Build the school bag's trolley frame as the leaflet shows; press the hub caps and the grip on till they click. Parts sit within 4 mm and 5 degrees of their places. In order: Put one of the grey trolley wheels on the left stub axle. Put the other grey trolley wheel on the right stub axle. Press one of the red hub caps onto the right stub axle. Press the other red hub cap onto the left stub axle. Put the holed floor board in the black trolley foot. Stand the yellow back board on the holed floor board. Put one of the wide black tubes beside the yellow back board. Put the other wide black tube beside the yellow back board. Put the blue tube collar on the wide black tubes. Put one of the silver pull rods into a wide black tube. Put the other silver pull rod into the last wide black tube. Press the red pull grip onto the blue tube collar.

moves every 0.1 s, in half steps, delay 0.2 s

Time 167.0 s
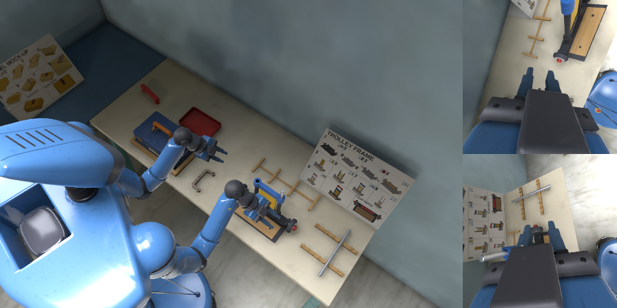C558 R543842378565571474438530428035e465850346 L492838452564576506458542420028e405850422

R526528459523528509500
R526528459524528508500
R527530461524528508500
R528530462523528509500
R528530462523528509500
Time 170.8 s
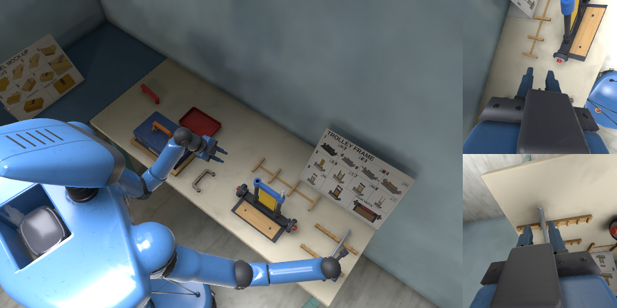C558 R596886344516597520422500563035e507832328 L493838452564576506458542420028e405850422

R497554507
R499540506
R499528503500500500500
R499516503
R500506500
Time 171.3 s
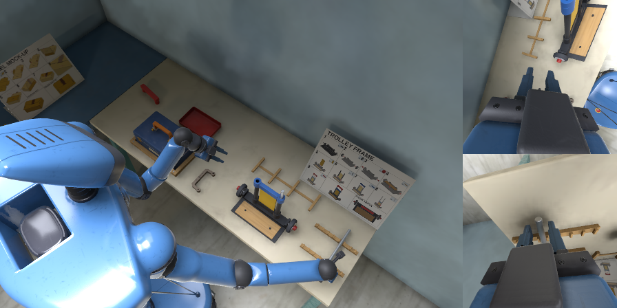C558 R595897345516597520423500563035e506833328 L493838452564576506458542420028e405850422

hold
hold
R500498500500500500466
R500500500
hold
hold
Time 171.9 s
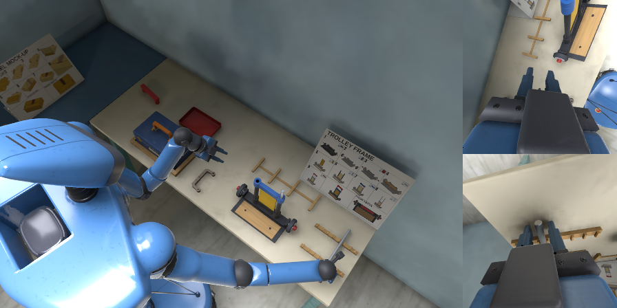C558 R595899345516597520423500563035e506832328 L492838452564576506458542420028e405850422

hold
hold
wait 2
R502472503 L486482519499488498522
R507444510 L472466540497474495500
R514424524494496499500 L463472553496468493500
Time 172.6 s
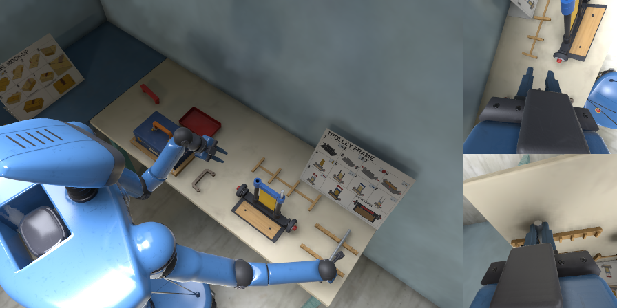C558 R595899345516597520423500563013e507832328 L492838452564576506458542420028e405850422

R518414538489490498500 L459486558496466493500
R512408547481484496500 L459494561496464493500
R500410548478482495500 L459498561496462493500
R492412546475480495500 L458500559496462493500
R488412544472478494500 L456502557496464493500
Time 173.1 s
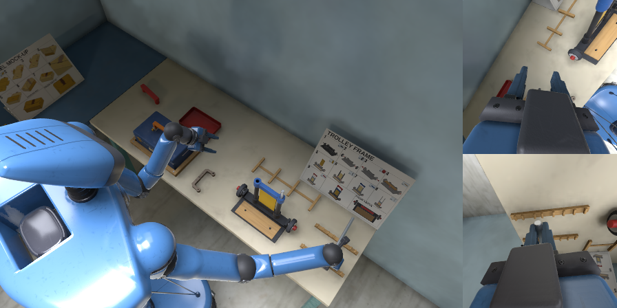C558 R599878353517598513418507557013e510829334 L483832466564573522486540409050e402850424

R483416543472478494500 L456502557497464495500
R480420542472476494500 L456504557497462495500
R479424540472476494500 L456506557496462493500
R478426539472478494500 L456508557497464492500
R479430538473478492500 L456510557496464493500
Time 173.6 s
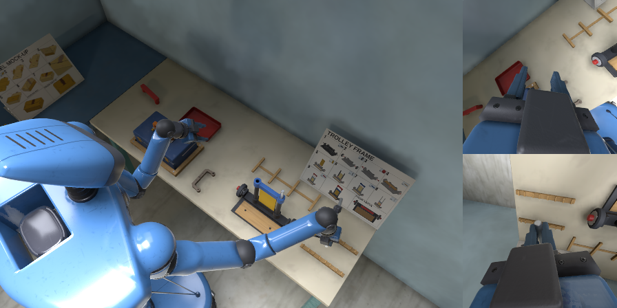C558 R595855365523597492409524535013e510826346 L471833482557571541521536409050e397851424

R484430537473478489500 L456510557496464493500
R488432537475478488500 L454510557496464493500
R493434536477478487500 L454512557497462495500
R492434534474476486500 L455512556497462495500
R489434534474476486500 L455512556497464492500
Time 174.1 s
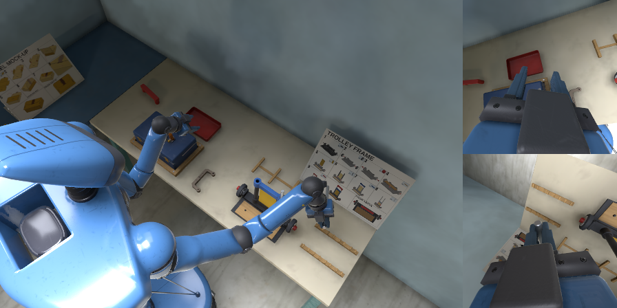C558 R590835376535590475408538507013e508823358 L458836498546569556553529420050e393852424

R483434533473478489500 L455514556496464493500
R479434533472480490500 L453514555496462493500
R474434534472480490500 L453514555496462493500
R470436531470480491500 L454516554496464493500
R467436529471480493500 L454518554497464495500
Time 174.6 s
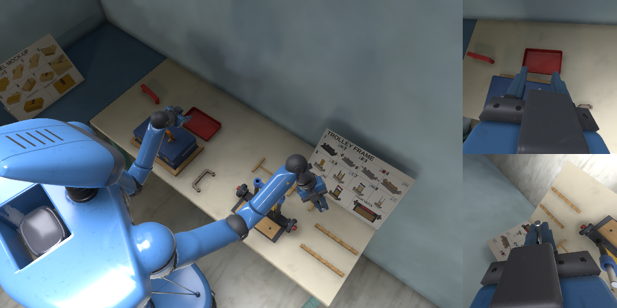C558 R586817385553577463415547477013e504820368 L445840513528570566579522443050e393852427

R461438528471482495500 L453518552497464495500
R457438529469482497500 L453518552496464493500
R452440529469482497500 L453520552496464493500
R447442528469482497500 L453522552496462493500
R441446527468482499500 L455522551496462493500
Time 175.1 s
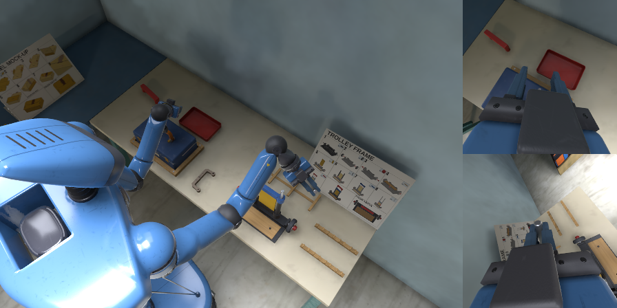C558 R576800393565561455425541448013e497818377 L432845528509571569595515473050e394850432

R438448526468482502500 L455522551496464493500
R436450526469482501500 L454524550497464495500
R440452525470480498500 L454528550497464495500
R445452522471480495500 L455528551497464492500
R447454518472478494500 L454530550497464492500
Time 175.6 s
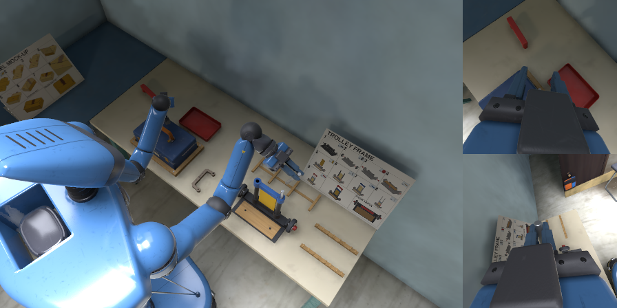C558 R559785401574546452437523426013e487818386 L419852543489574566599508508050e395847441

R442462514474478493500 L455534549496464493500
R433478501477482494500 L455536549496464493500
R432494487481486496500 L455540549496464493500
R456500488489492498500 L457550547496464493500
L459558546496466493500
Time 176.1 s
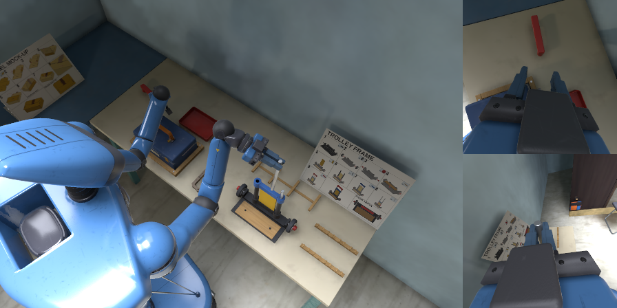C558 R543774405586530458455504411013e474823388 L407861557472578556591503541050e396841453

R502502499 L468570538497472495500
L475574528498478497500
L487548513
L497514502501498497500
hold
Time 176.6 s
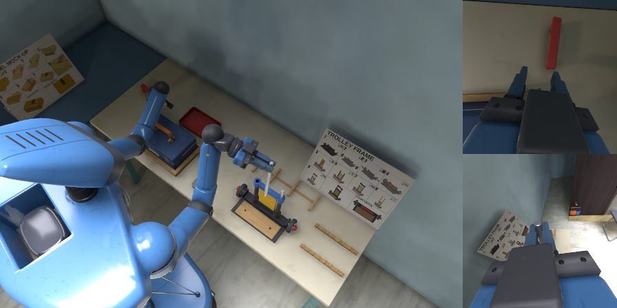C558 R537775403587527460458500409013e470826387 L396879568461582543575501566050e396832466

hold
hold
hold
L501500502
R499500503 L501500502
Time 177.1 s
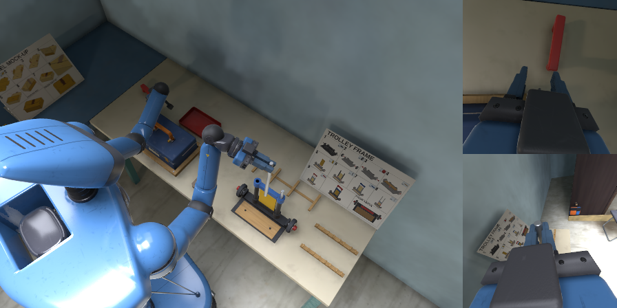C558 R537775403587527460458500409013e471826387 L396880568462582543574499567050e396831467

hold
hold
hold
B502504500
B506516500
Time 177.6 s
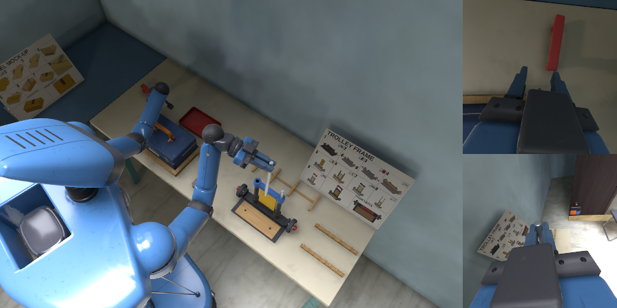C558 R537775403587527460458500409013e470826387 L396881569462582543574499567050e396831467

L499502503 B512530500
B515538500
B515538500
B511529500
B505514499
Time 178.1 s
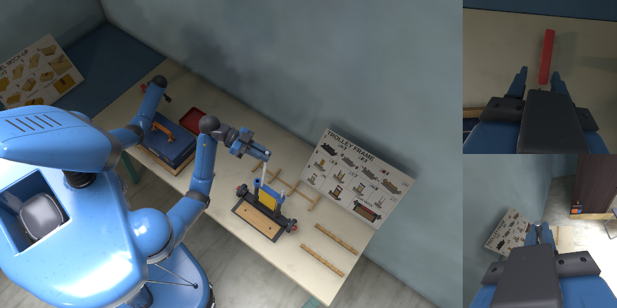C558 R533775417587527460458500409013e467826398 L392880582462582543574499567050e392831478

hold
hold
R504500485502500499500
hold
hold
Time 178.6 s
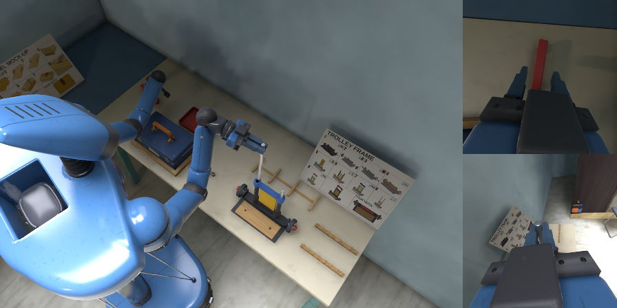C558 R532775420587528460458501409013e464826406 L391879587462582543574499567050e390831486

R495498511
hold
hold
hold
R498518501 L493498500
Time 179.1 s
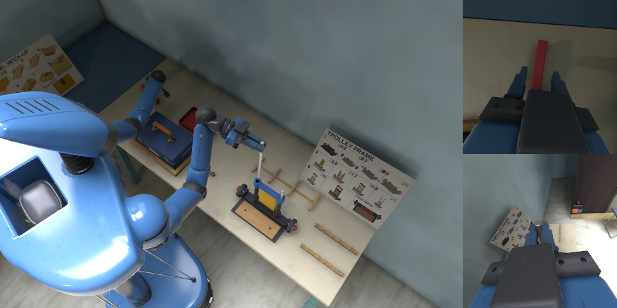C558 R531775423587527460458501409013e464826406 L390881589462582543574500567050e390831486

R495536511 L485502503500498500500
R495536511
R498526504500498500500
R500514500
R501504497
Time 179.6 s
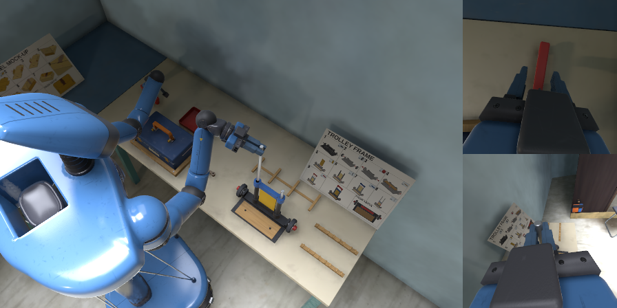C558 R530781424588527460458501409013e463829403 L388881588462582543574499567050e389831486

L500496500
hold
hold
hold
hold
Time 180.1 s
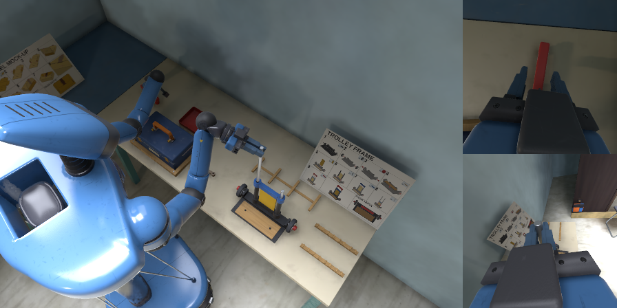C558 R530782423588527460459501409013e462830402 L388880588462582543574499567050e389831486

hold
hold
hold
L497500499
R499498498
hold
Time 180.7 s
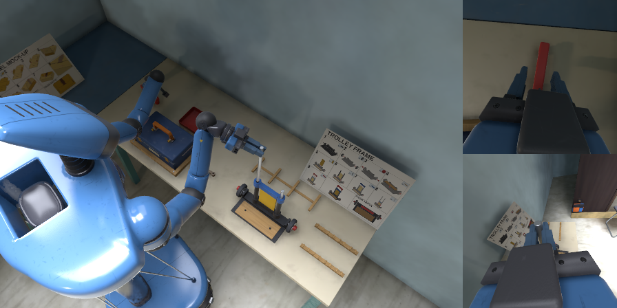C558 R530782423588527460459501409013e462830402 L388880588462582543574499567050e389831486

hold
hold
R498506504
R497514507497500499500
R499518506
R500520500
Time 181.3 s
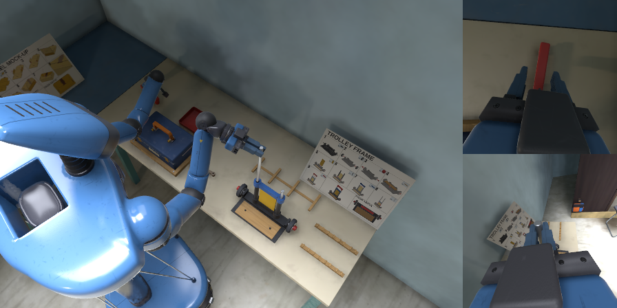C558 R530783424588527460459501409013e462831402 L388880588462582543574499567050e389831486

R499520498
R499518498
R500510500
hold
R500500500
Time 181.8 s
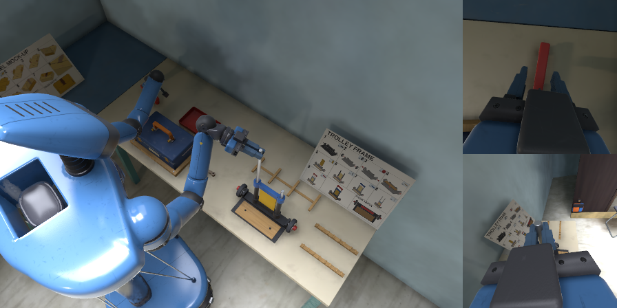C558 R530789424588526460459500409013e461833399 L388880588462582543574499567050e389831486

hold
R499502498
R499520498
R500542500
R500558500
R500568500
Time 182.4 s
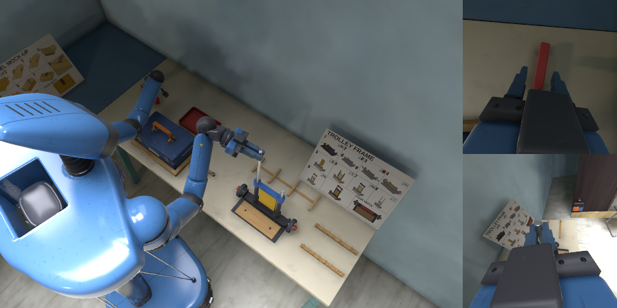C558 R530792424588526460459500409013e460835397 L388880588462582543574499567050e389831486

R500574500
R500574500
R500574500
R499572498
R499572498
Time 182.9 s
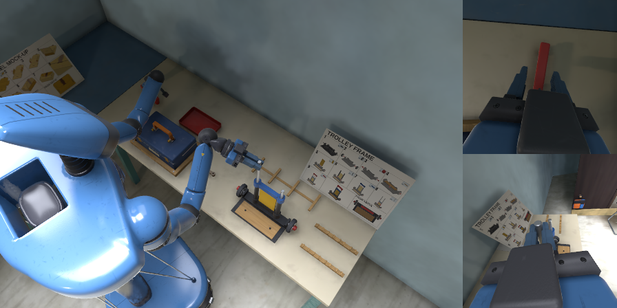C558 R530811424588526460458500409013e457842388 L388880588462582543574499567050e389831486

R500572500
R500566500
R500556500
R500538500
R500522500500500500510
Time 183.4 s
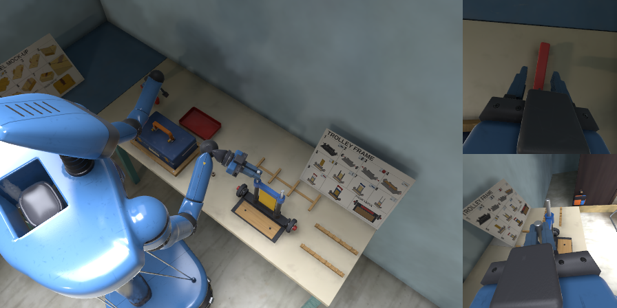C558 R530831424588526460458500409013e454846379 L388880588462582543574499567050e389831486

R500510500
hold
hold
hold
hold
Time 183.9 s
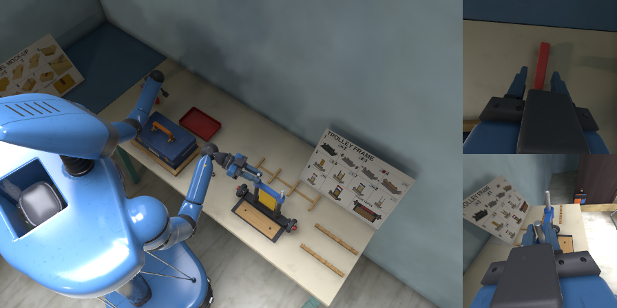C558 R530835424588526460458500409023e453847378 L388880588462582543574499567050e389831486

R472490512 L496524508
R447480521 L494548516498500501500
R445460508 L492552517
R461446480 L493542514
R486464442 L494528509
R506492412 L498514504500500500460
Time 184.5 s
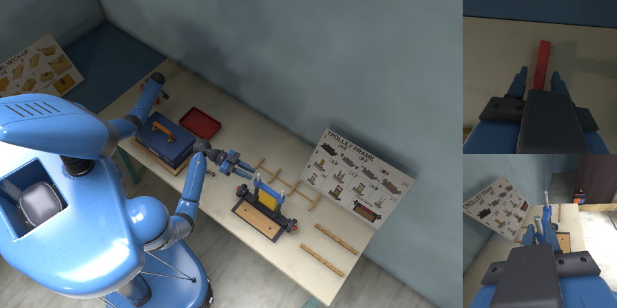C558 R522830427588526460459500409023e450847379 L387888591461582542574501568050e389828490

R516516401 L501504502500502500460
R518532404 L502500499500502500460
R517546414500500500500
R516556422
R512566439 L498500501500500500463
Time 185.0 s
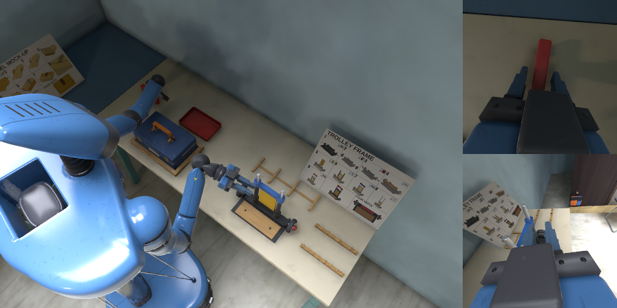C558 R523830405588526460459500409023e447852363 L386893592461582542574501567050e389825493

R508568458
R505544478 L500500500
hold
hold
R499500503
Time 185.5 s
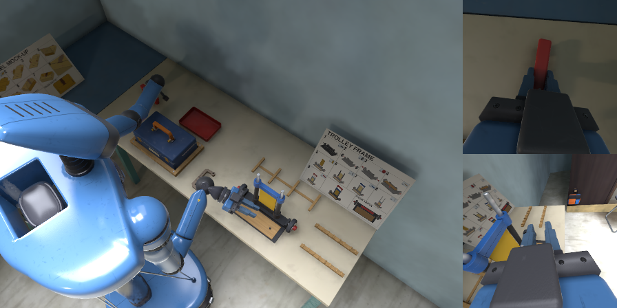C558 R526845390588526460459500409023e441855345 L386893592461582542574501567025e389825493

L500496500
L501474497
L506452494500502500500
L521446477500510500500
L537448459500518500500
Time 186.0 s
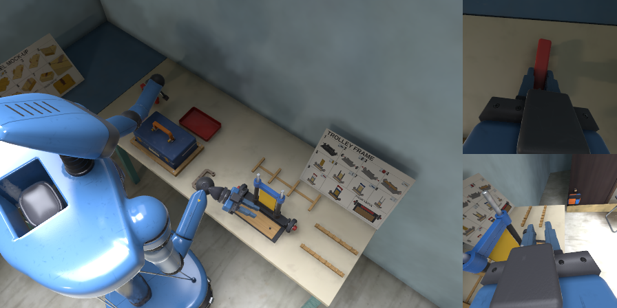C558 R526845391588526460459500409023e441855346 L386891592461582542574501567025e389826492

L551452442500526500500
L561452436500532500500
L565454431501536502500
L566456430501536502500
L567458427500536500500
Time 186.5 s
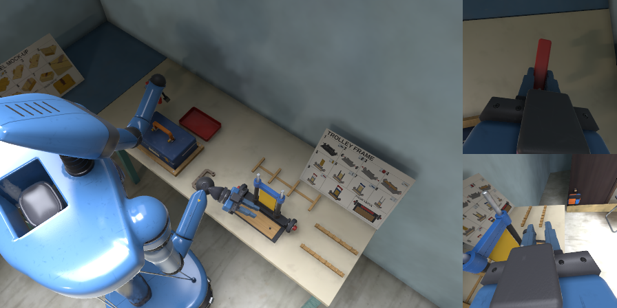C558 R526845391588526460459500409023e441855346 L397877581471582549586500551025e389838477

L568460426498536501500
L570460425498538501500
L568460426500538500500
L568462426500538500500
L568464426498536501500
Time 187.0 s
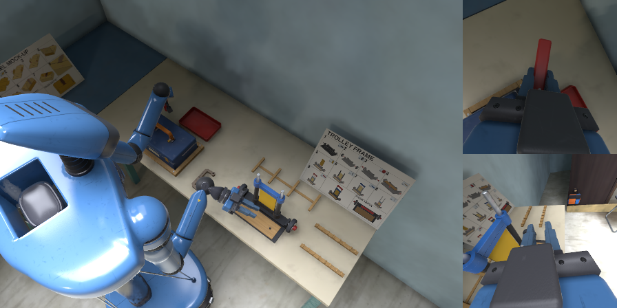C558 R526845391588526460459500409023e441855346 L416865561489582557598501518025e389846461

L568464426498536501500
L571464426499538498500
L570464425499538498500
L569464423500538500500
L569466423500538500500
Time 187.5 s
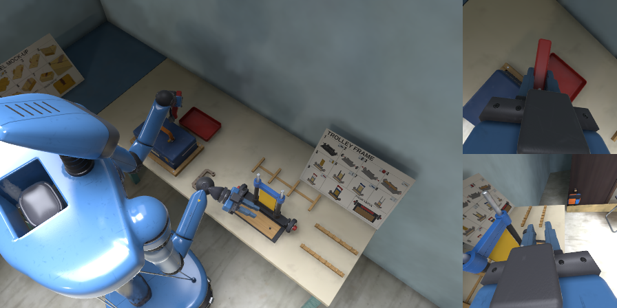C558 R526845391588526460459500409023e441855346 L435854540509582557599501483025e390849452

L569466423500538500500
L569466423500538500500
L569466423497538499500
L569468423497538499500
L569468423500538500500
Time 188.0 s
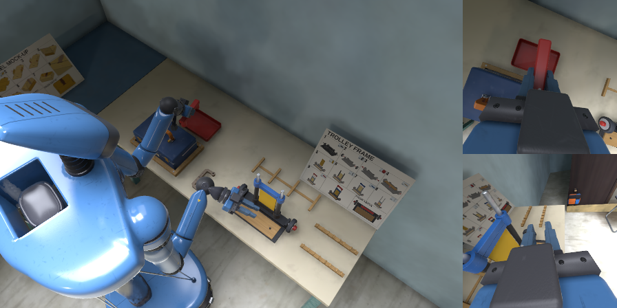C558 R526845391588526460459500409023e441855346 L454845519528582550586501449025e394850448

L568468421500538500500
L568466421500536500500
L568468421499536498500
L566470423499538498500
L566470423500538500500
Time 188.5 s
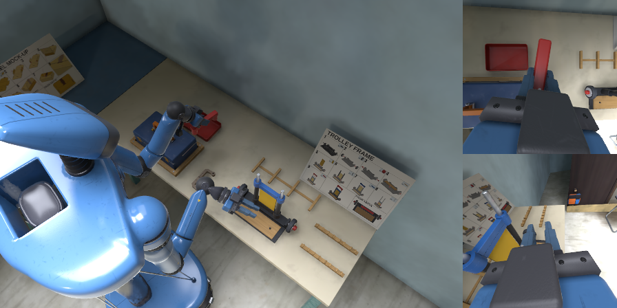C558 R526845391588526460459500409023e441855346 L473836498544582537563501423025e403847447

L566468423500538500500
L568466421501538497500
L570466420499538496500
L567470420501536497500
L565472421499536498500
